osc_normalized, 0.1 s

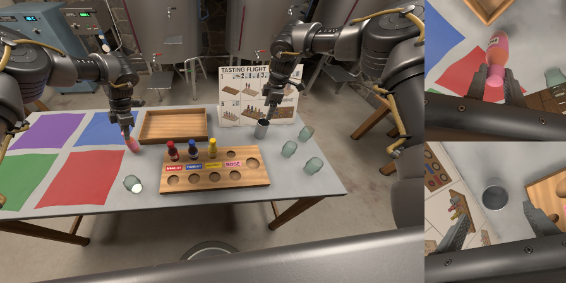R 639 -317 172, 0 0 -100, -97 26 0, 85. L 608 304 125, -15 25 -96, -84 -54 0, 26. Base. Camera 127 -9 617, 63 -7 -77, -12 -99 0

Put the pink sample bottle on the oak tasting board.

[0.000, 0.000, 0.000, 0.000, 0.000, 0.000, -0.55, -0.001, -0.003, 0.069, -0.001, -0.004, 0.076, 0.67, 0.000, 0.000, 0.000]
